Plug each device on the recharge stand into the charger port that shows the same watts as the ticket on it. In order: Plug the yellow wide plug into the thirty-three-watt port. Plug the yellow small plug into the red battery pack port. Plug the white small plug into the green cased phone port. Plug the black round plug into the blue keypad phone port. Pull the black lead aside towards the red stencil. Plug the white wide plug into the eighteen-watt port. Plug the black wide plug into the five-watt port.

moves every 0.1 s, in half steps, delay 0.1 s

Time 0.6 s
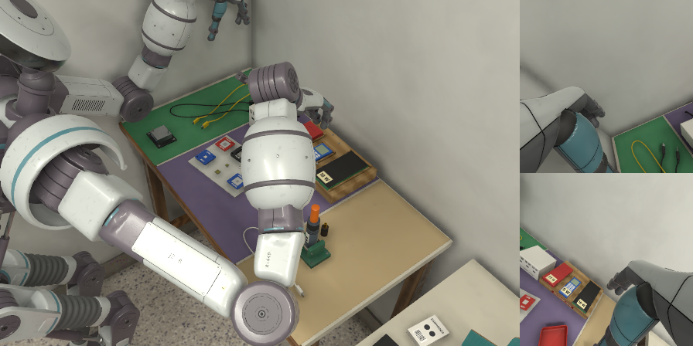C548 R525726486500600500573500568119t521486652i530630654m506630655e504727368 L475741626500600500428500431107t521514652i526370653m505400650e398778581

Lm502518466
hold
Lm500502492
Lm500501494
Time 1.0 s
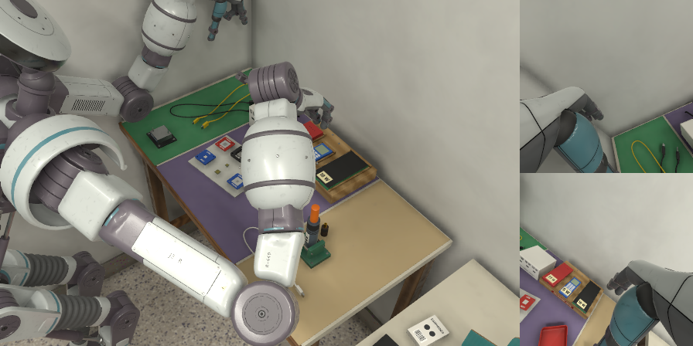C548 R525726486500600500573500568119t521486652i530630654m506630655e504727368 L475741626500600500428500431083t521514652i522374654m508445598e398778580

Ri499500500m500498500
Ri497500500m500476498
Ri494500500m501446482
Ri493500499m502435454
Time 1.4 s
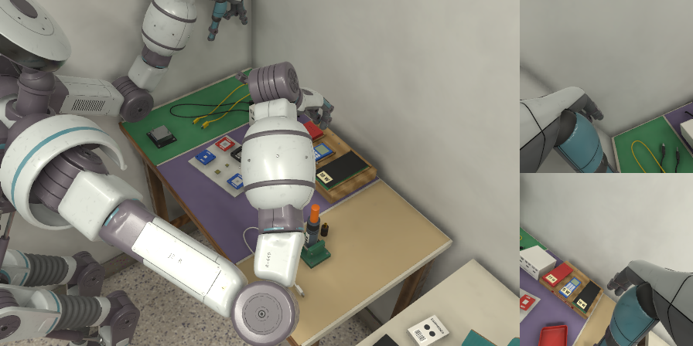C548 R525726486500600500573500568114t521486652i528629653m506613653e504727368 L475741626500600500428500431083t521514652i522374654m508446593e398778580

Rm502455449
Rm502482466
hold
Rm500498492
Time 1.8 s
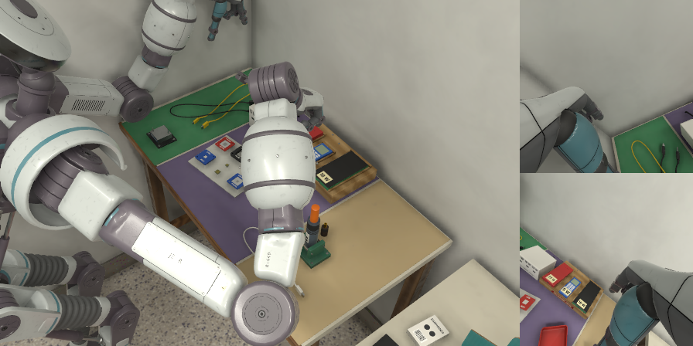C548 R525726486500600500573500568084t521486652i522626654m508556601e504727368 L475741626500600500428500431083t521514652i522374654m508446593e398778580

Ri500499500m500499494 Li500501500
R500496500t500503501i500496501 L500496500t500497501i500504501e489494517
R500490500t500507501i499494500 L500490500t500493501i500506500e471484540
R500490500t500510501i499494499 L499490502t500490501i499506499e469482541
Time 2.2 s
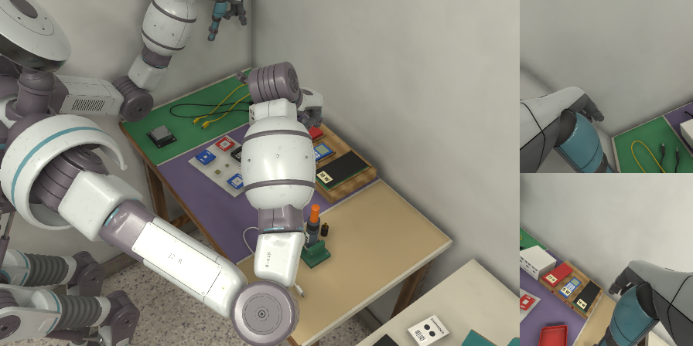C548 R525726486500600500573500568080t521487652i522620656m508554593e504727368 L475741626500600500428500431080t521513652i522380656m508446593e397778582

Rt500510500i500495498 Lt500490501i500507499
R497500503t500510500 L499502502t500490500i500508499
Rt500510500i500496499 Lt500490500i500509500
R499500504t500510500i500493500 Lt500490499i500510495
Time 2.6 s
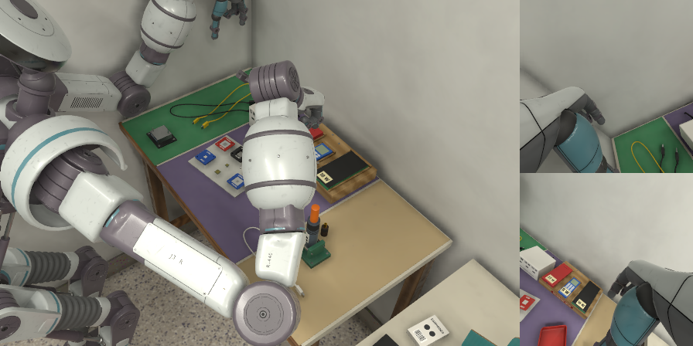C548 R525725486500600500573500568061t522502653i522612654m508554593e504727368 L476740625500600500428500431059t522498654i522391655m508446593e395777584

Rt500511500i500490500 Lt500491499i501510490
Rt500511500i500490500 Lt500491493i502509485
Rt500511500i500490500 Lt501489486i502508486 B499499500
Rt500510500i500490500 Lt502490483i502508491 B494494500
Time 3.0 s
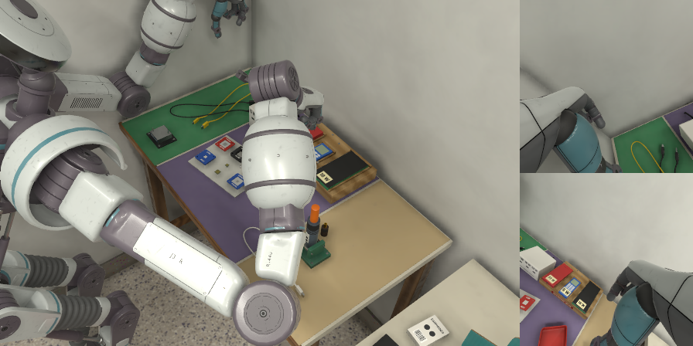C548 R525725486500600500573500568041t522515653i522600655m508554593e504727368 L476740625500600500428500431038t522485649i523405641m508446593e395777584

Rt500509500i501489500 Lt502494487i502509496 B484487500
Rt500509500i501489500 Lt501494493i501510499 B474478500
Rt500509500i501490500 Lt500492498i501510500 B468472499
Rt500509500i500496500 Lt500490500i501505501 B466470499
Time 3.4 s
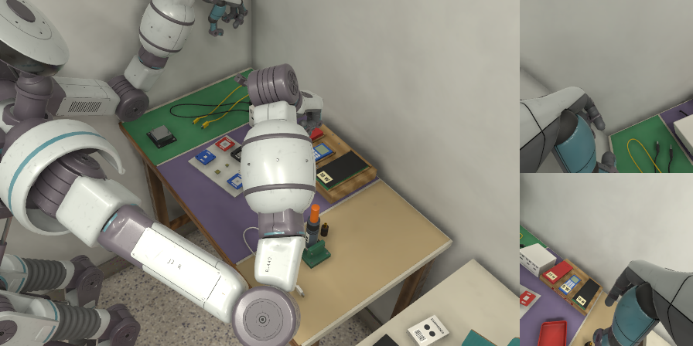C548 R524725481500600499573501568025t522526653i522588655m508554593e504727361 L475742620500600499428499431024t524475634i525415635m508446593e394777577

Rt500503500i500497500 Li500504500 B468473500
Rt500503500i500498500 Lt500493500i500502500 B475478501
Ri500497500m500500499 Lt500503499i500502499 B484487500
Rt499500500i500500501m500501500 Lt500503500i500501500 B494494499
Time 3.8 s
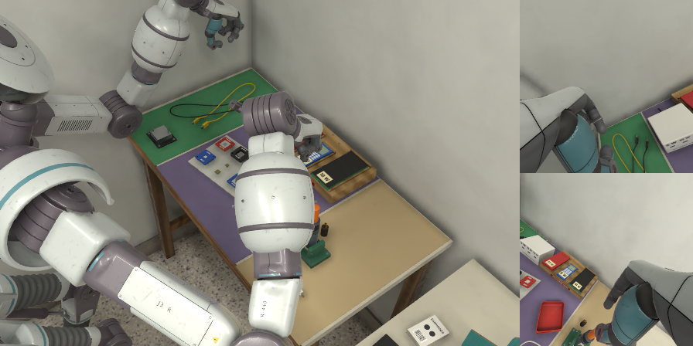C548 R522725461500600500573500568015t522532653i523582655m508554593e502727343 L473740600500600501428500431010t524465634i526422635m508446593e392777559

Rt500501500i500499500 Lt500499500 B499495497
Ri500500499 B498490493
Ri500500499 Lt500495500 B495482488
Rt500501500 Lt500499499i500501499 B492474483
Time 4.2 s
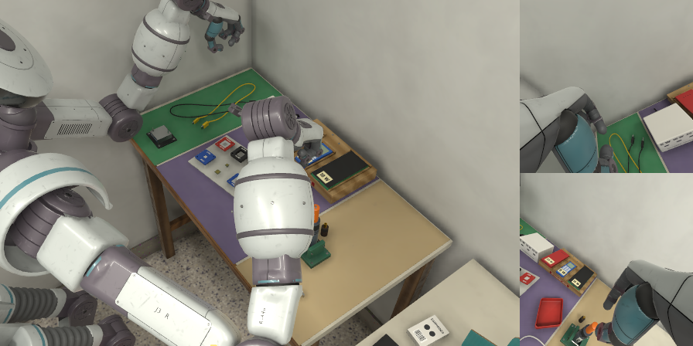C548 R523725457500600500574500567014t521534653i523581655m509555593e502727338 L475741597500600500427500431010t524465634i526423635m508446593e394777555

Li500499500 B490469480
Lt500501500i500499500 B489466478
Lt500498499i500502499m500500499 B489466478
Lt501495498i501505498m500500496 B490467479
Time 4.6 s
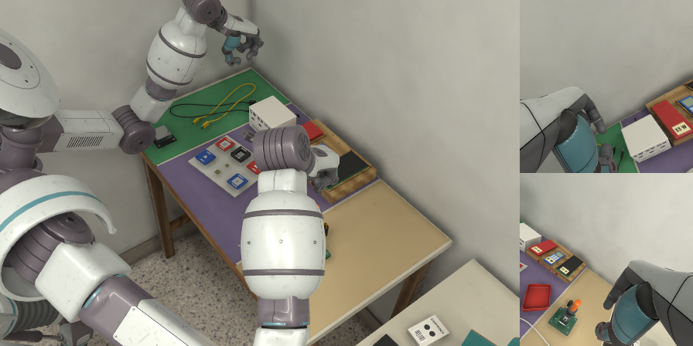C548 R530725435500600500578500563013t521534653i523581654m509555593e502727319 L490740577500600500423500436009t524464633i526422635m508446593e406777541

Lt501493498i501507498 B490470481
Lt500500501i500498501m500500502 B492474483
Lm500500503 B494480487
B496487491
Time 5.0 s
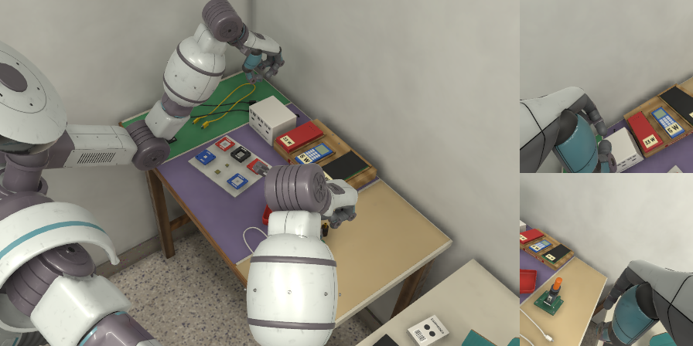C548 R536725412500600500581500559013t521534653i523581654m509555593e501727298 L504740556500600500420500440001t525459632i527427634m508446590e418777526

hold
hold
hold
hold
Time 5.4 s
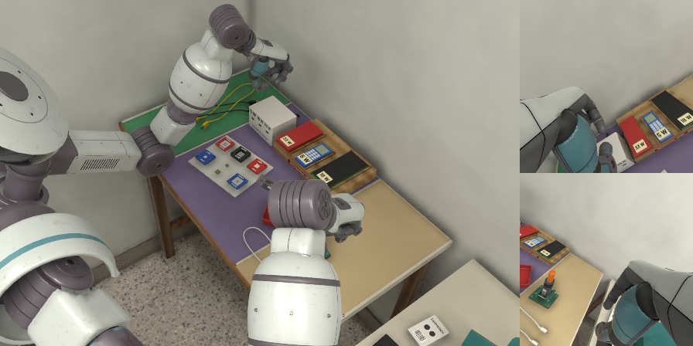C548 R537725406500600500582500557013t521534653i523581654m509555593e500727292 L507740551500600500419500441006t524462633i527423635m508446593e422777521

hold
hold
L500500498
hold
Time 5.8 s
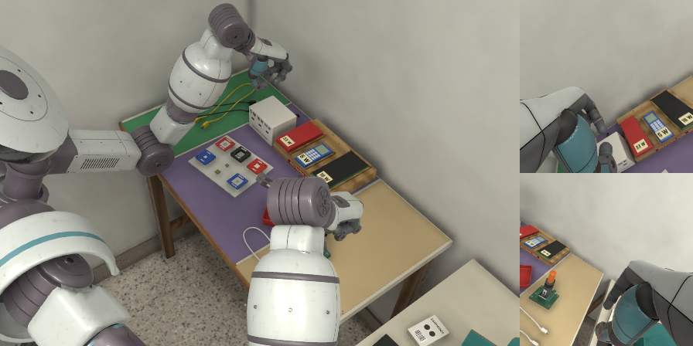C548 R537725406500600500582500557013t521534653i523581654m509555593e500727293 L507740551500600500419500442006t524462633i527423635m508446593e421777522

hold
hold
hold
hold
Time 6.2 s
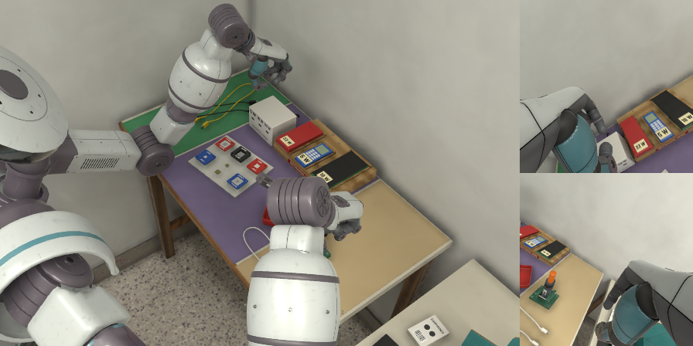C548 R537725407500600500582500557013t521534653i523581654m509555593e500727293 L507741551500600500419500441006t524462633i527423635m508446593e421777522

R500502500 L500502500
Re493488494 Le493498496
R500502500e490480489 L500502500e489494493
Rm500499500e487474486 Le485490492
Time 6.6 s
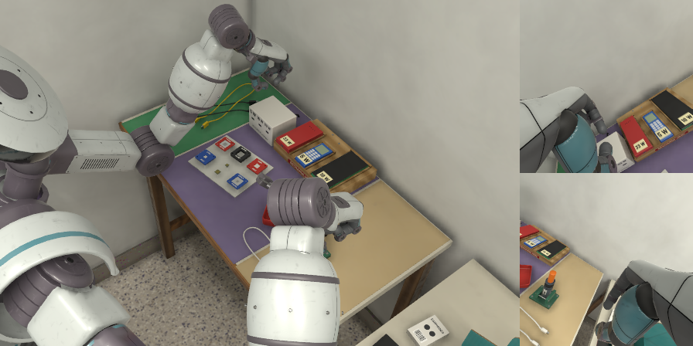C548 R537725407500600500582500557013t521534653i523581654m509555593e500727292 L507741551500600500419500442006t524462633i527423635m508446593e421777521

Re485472486 L498506500e482492491
R500502500e483466484 L500504500e480486489
Re481460483 Le478484488
Re482456481 Le477480486
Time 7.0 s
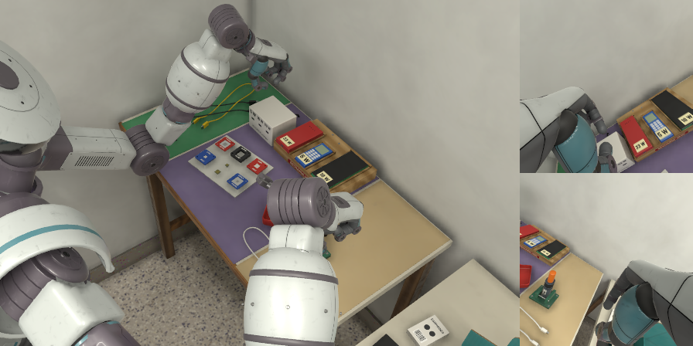C548 R537725407500600500582500557013t521534653i523581654m509554593e497721289 L507741551500600500419500442006t524462633i527423635m508446593e418774519

R500502500e481454483 Le473478485
Re481454483 L500504500e471476483
R500504500e481454485 Le471474483
Re482456487 Le471472483
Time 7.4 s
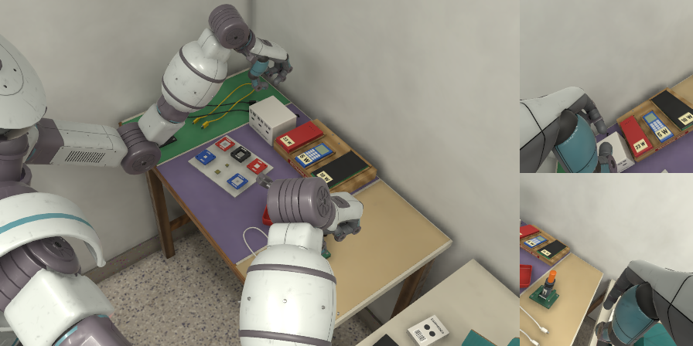C548 R537725407500600500582500557013t521534653i523582654m509554593e492709285 L507741551500600500419500442006t524462633i527423635m508446593e411768516

Re484460490 Le471470483
Re483464492 Le471468483
Re485466494 Le472466481
R500500500e485468494 L500500500e472464481
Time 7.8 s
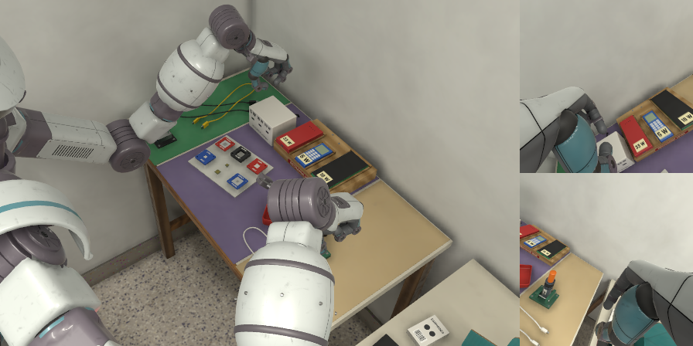C548 R537726407500600500582500557013t521534653i523582654m509554593e490703283 L507741551500600500419500442006t524462633i527423635m508446593e406763513

R500498500e486474497 Le474466481
Re488480497 L500500500e477470484
Re490486500 L498500500e482476487
R500498500e492490500 L500496500e488480491
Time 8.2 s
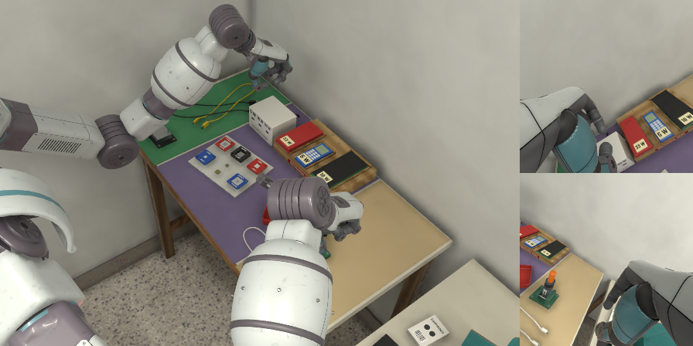C548 R537725407500600500582500557013t521534653i523582654m509554593e487698283 L507741551500600500419500442006t524462633i527423635m508446593e401756509

R500496500e494494501 Le491484494
Re496496499
hold
hold
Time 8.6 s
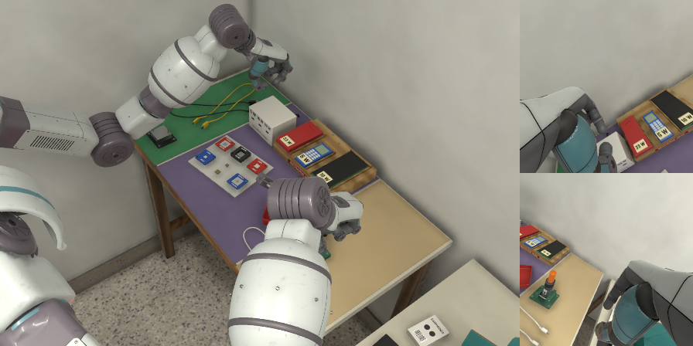C548 R537725407500600500582500557013t521534653i523582654m509554593e485696283 L507741551500600500419500442006t524462633i527423635m508446593e399753508

hold
hold
hold
E504499
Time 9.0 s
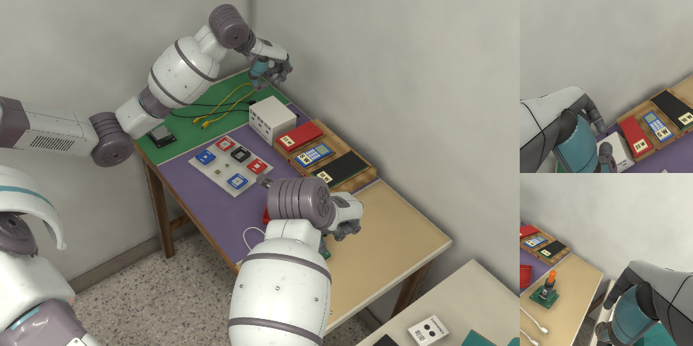C548 R537725407500600500582500557013t521534653i523582654m509554593e485696283 L507741551500600500419500442006t524462633i527423635m508446593e399753508

E524497
E554494
E584490
E599488
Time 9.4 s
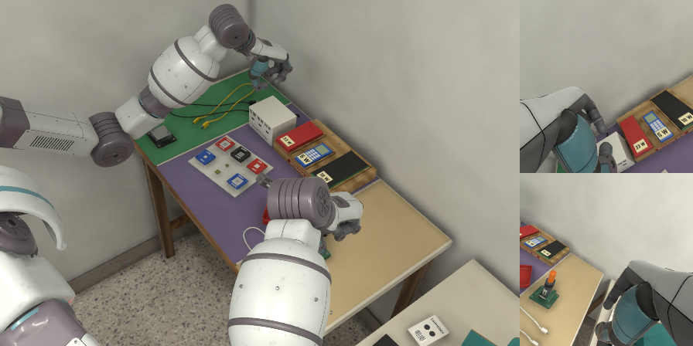C548 R537725407500600500582500557013t521534653i523582654m509554593e485696283 L507741551500600500419500442006t524462633i527423635m508446593e399753508

E593488
E567492
hold
hold
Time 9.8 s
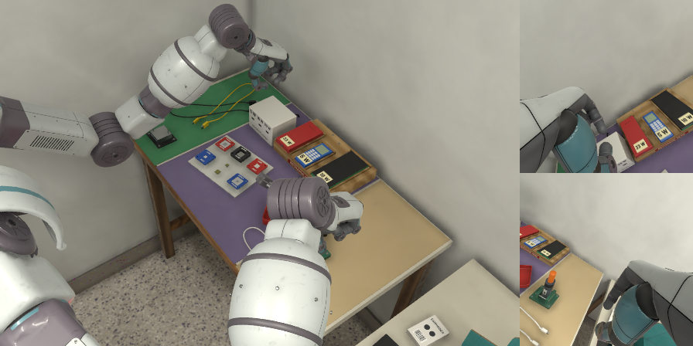C548 R537725407500600500582500557013t521534653i523582654m509554593e485696283 L507741551500600500419500442006t524462633i527423635m508446593e399753508

hold
hold
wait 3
L503498500
L508494500503502497500e496496510
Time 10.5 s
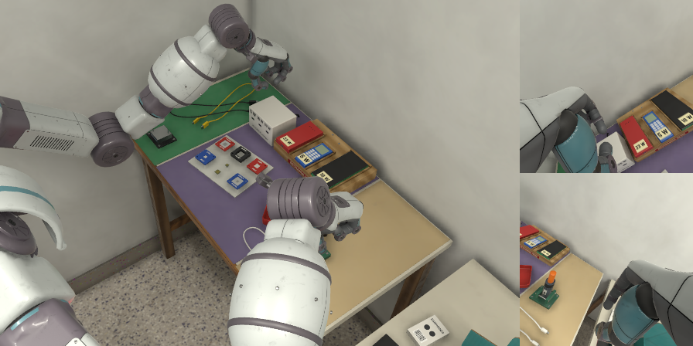C548 R537725407500600500582500557013t521534653i523582654m509554593e485696283 L507741551500600500419500442006t524462633i527423635m508446593e399753508

L520490499507504493500e491490521
L531488502511508491500e485486533
L542486502514512488500e481478543
L550490500514514485500e476474552
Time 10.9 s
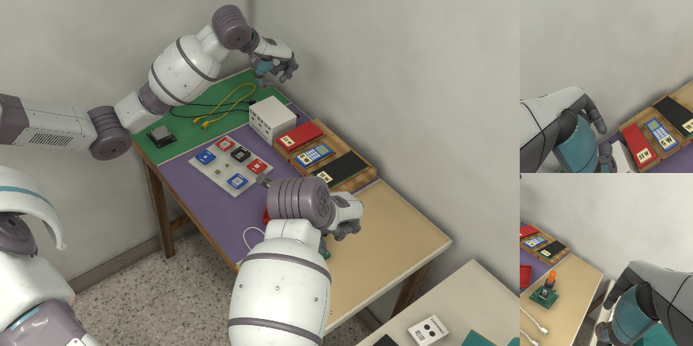C548 R537725407500600500582500557013t521534653i523582654m509554593e485696283 L512739552504600506417507445006t524462633i527423635m508446593e397751512

L551494499514516483500e469468559
L549504497512516484500e461466565
L544514497511518483500e457460569
L537526499508518483500e451458569
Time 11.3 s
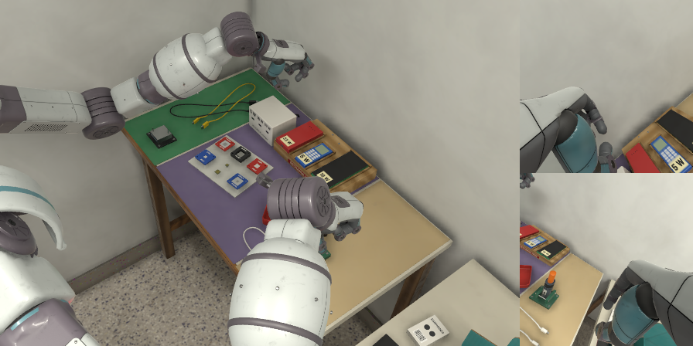C548 R537725407500600500582500557013t521534653i523582654m509554593e485696283 L524738552515598515413521456006t524462633i527423635m508446593e392744523

L524536504504518484500e445458567
L513542510500516486500e445456564
L502550516497514489500e445456558
L492550520495512490500e446458551
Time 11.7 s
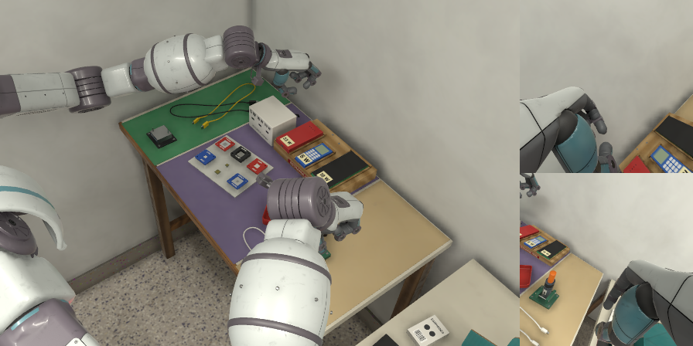C548 R537725407500600500582500557013t521534653i523582654m509554593e485696283 L529746553526595516410530467006t524462633i527423635m508446593e382735537

L486548523494510492500e450464544
L481544523493506493500e456468535
L482536522493504496500e464476526
L486520517494502497500e475480518
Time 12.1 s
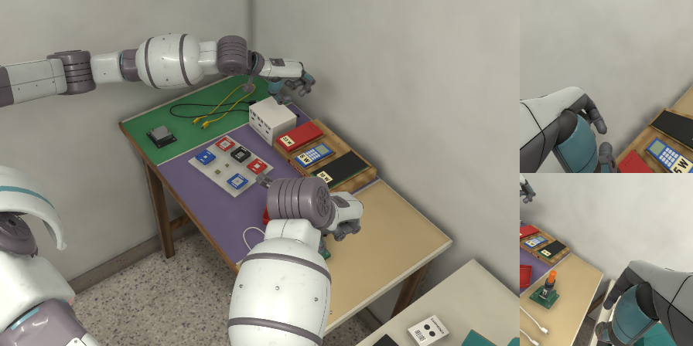C548 R537725407500600500582500557013t521534653i523582654m509554593e485696283 L526756557531594512410533471006t524462633i527423635m508446593e372727546

L492516509496502499500e486490509
Le493496504
L500500500
hold
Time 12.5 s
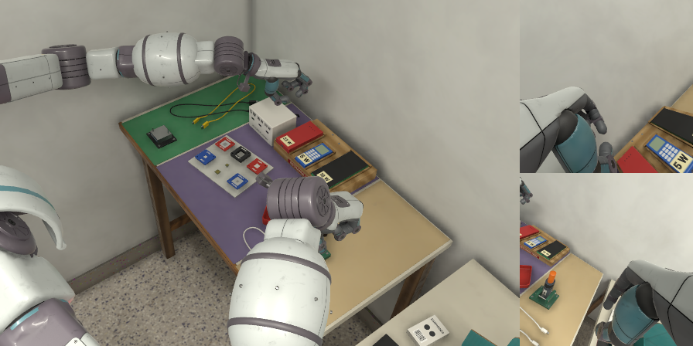C548 R537725407500600500582500557013t521534653i523582654m509554593e485696283 L524758559532594509410534471006t524462633i527423635m508446593e369724549

hold
hold
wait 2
L504500501501500499500
L510500504504500496500e503494503
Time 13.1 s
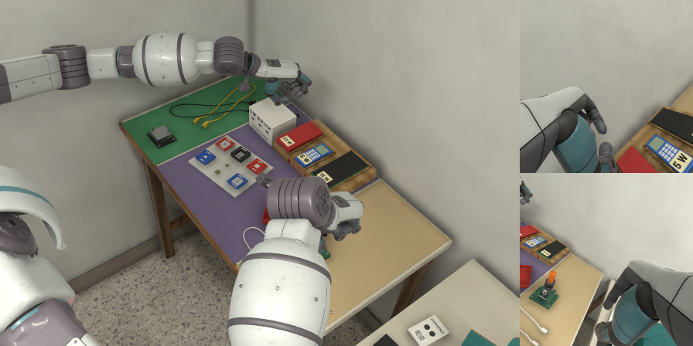C548 R537725407500600500582500557013t521534653i523582654m509554593e485696283 L524758559532594509410534471006t524462633i527423635m508446593e369724549

L516500507505502494500e504488504
L521498509508504491500e507486504
L527498509510506487500e509484505
L529500508511506486500e510482507
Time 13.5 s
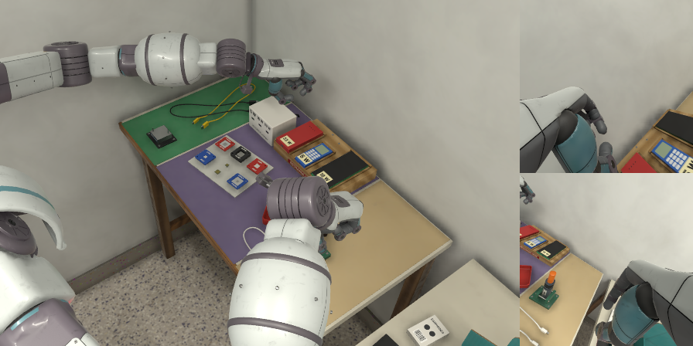C548 R537725407500600500582500557013t521534653i523582654m509554593e485696283 L529758561537592513412540475006t524462633i527423635m508446593e370722549

L531498510514508485500e513478507
L533496509515512484500e513474507
L533500509516516483500e514472508
L530502506516520483500e514470508
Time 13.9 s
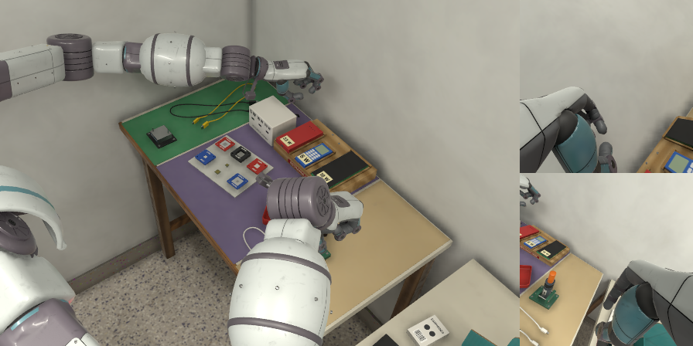C548 R537725407500600500582500557013t521534653i523582654m509554593e485696283 L536757563548585519415551486006t524462633i527423635m508446593e373718551

L524502504518524484500e514466508
L518504501518528487500e514462508
L510512498518532490500e514460508
L500520497517536494500
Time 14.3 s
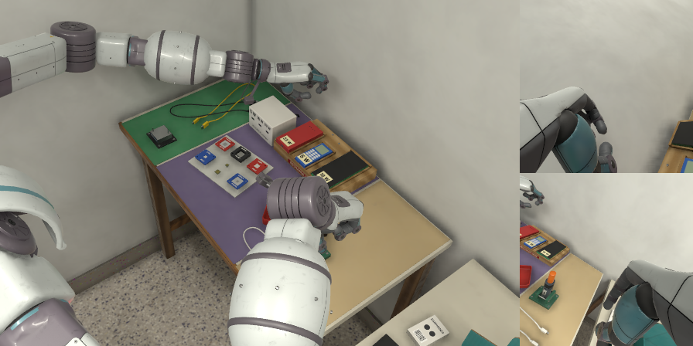C548 R537725407500600500582500557013t521534653i523582654m509554593e485696283 L541758563561577520421560509006t524462633i527423635m508446593e376710552

L487522499516540498500
L475526501516540504500e512454511
L462534505514542508500
L447540510513542515500
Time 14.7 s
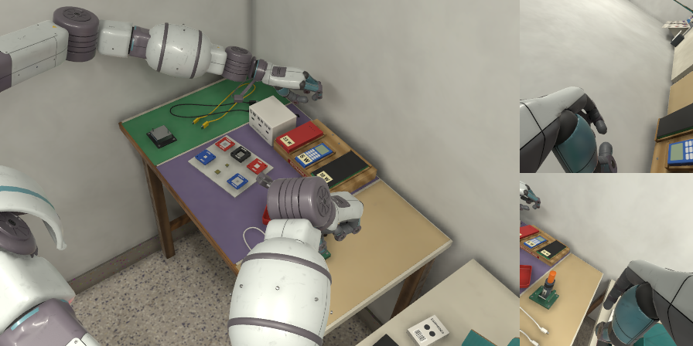C548 R537725407500600500582500557013t521534653i523582654m509554593e485696283 L538763563565575511428558538006t524462633i527423635m508446593e379702554

L434538520513540521500
L422538528511538527500e510450507
L412540535509536531500
L404536544508534535500
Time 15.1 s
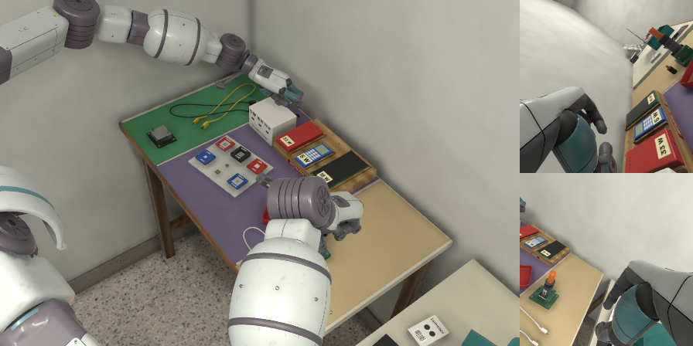C548 R537725407500600500582500557013t521534653i523582654m509554593e485696283 L522772566555583501435543563006t524462633i527423635m508446593e380693556

L400526551508530538500
L397518554508524538500
L398512555507520537500
L401504555507516537500
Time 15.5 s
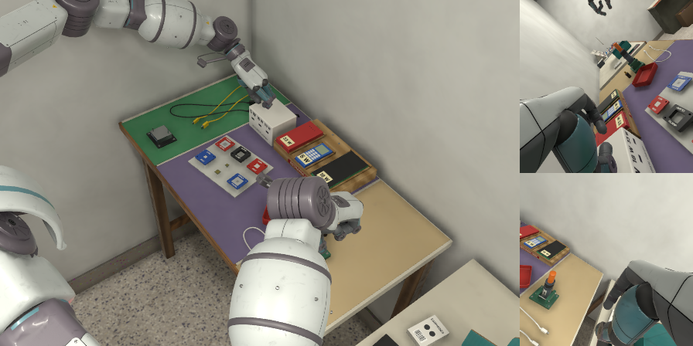C548 R537725407500600500582500557013t521534653i523582654m509554593e485696283 L500778577533594497441523577006t524462633i527423635m508446593e380684557

L409498552505514535500
L421492546504510531500
L433492539502508527500
L447490533503504523500
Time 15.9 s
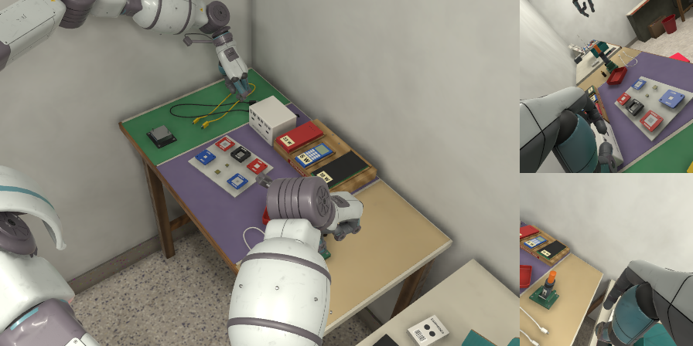C548 R537725407500600500582500557013t521534653i523582654m509554593e485696283 L478778588508600499445506583006t524462633i527423635m508446593e380677558

L461492524503502517500
L476494513502502510500
L492498506
hold
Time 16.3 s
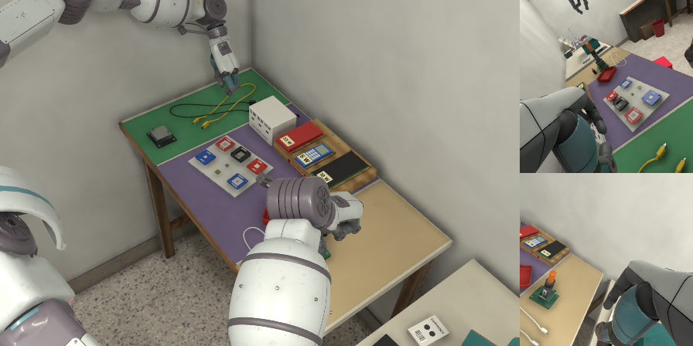C548 R537725407500600500582500557013t521534653i523582654m509554593e485696283 L472776592500600500446500584006t524462633i527423635m508446593e380676558

hold
hold
L497520506
L490544513
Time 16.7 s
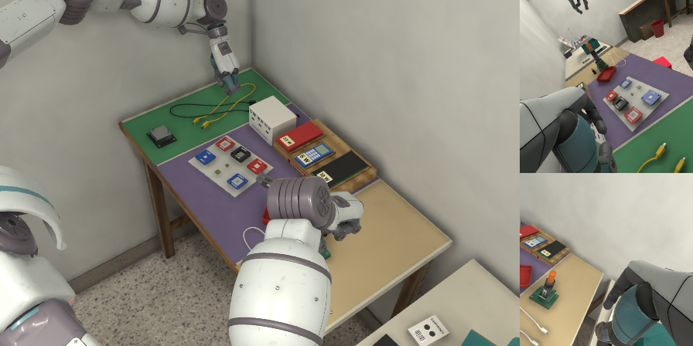C548 R537725407500600500582500557013t521534653i523582654m509554593e485696283 L472777592500600500446500584006t524462633i527423635m508446593e381676558

L484572520
L484580526
L484572523
L489552514501500501500
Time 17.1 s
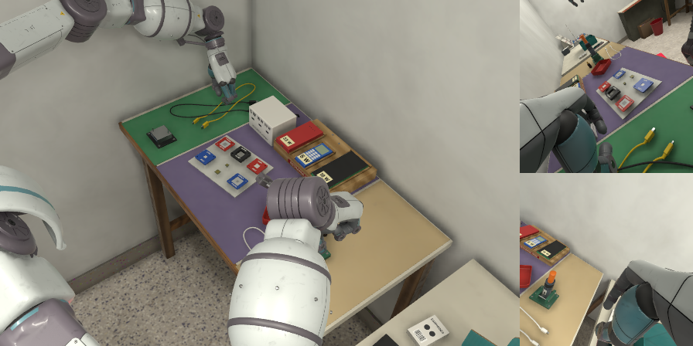C548 R537725407500600500582500557013t521534653i523582654m509554593e485696283 L469791596500600499446501584006t524462633i527423635m508446593e384687555

L495524509
hold
hold
hold
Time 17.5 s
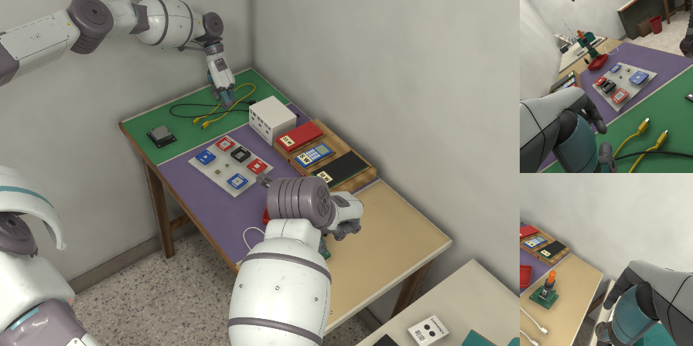C548 R537725406500600500582500557013t521534653i523582654m509554593e485696283 L468796598500600500446500584006t524462633i527423635m508446593e387694553

hold
hold
L490512490
L480526478
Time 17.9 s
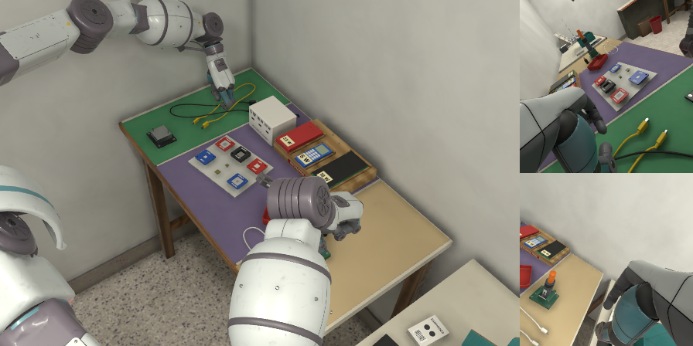C548 R537725407500600500582500557013t521534653i523582654m509554593e485696283 L467797597499600500446500584006t524462633i527423635m508446593e386693553

L467538468500498500500
L462542464
L468542470499498499500
L481538479499498499500
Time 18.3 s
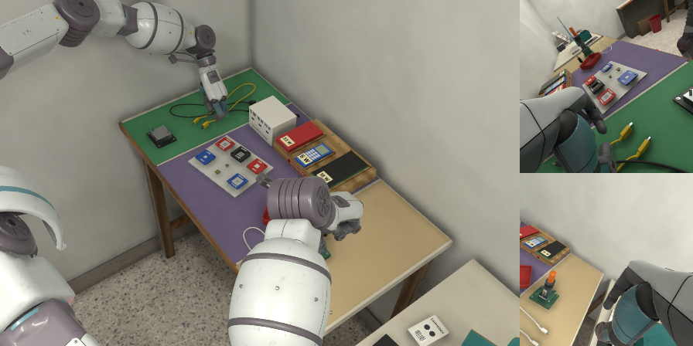C548 R537725407500600500582500557013t521534653i523582654m509554593e485696283 L460806590499600500445499584006t524462633i527423635m508446593e376692558

L491532489
L497528494
L499518499
hold
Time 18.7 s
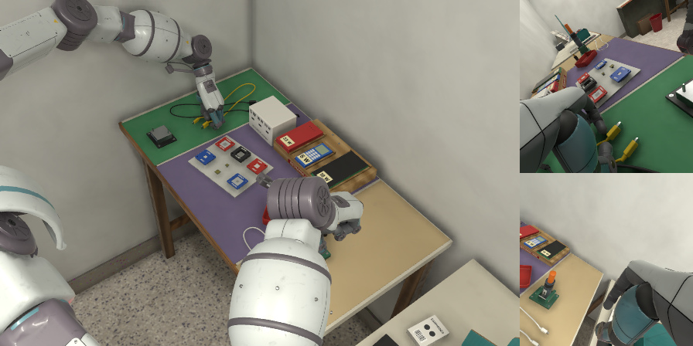C548 R537725407500600500582500557013t521534653i523582654m509554593e485696283 L459811589500600500445500583006t524462633i527423635m508446593e376695557

hold
hold
L500502500
L500506500i499500500
